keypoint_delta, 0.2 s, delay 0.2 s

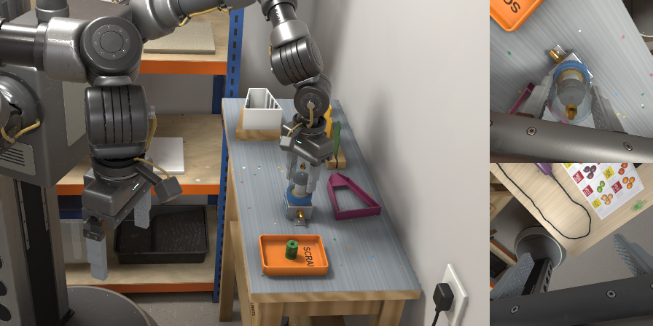R -130 634 732, 0 100 0, -35 0 -94, 110. L 179 838 1206, 0 100 0, -67 0 75, 51. Base. Camera 926, 4 55 83, 100 -7 0

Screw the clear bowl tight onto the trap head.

R501500500 L501502500561501507439501495 B500500500
